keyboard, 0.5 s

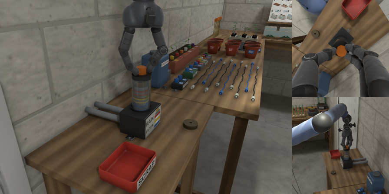R -7 188 613, -1 100 0, -98 0 -20, 22, tips 0 -22 176, 15 22 178, -15 22 178. Camera 398, 1 42 91, 100 -2 0

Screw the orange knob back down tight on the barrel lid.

> s2 e34 x15
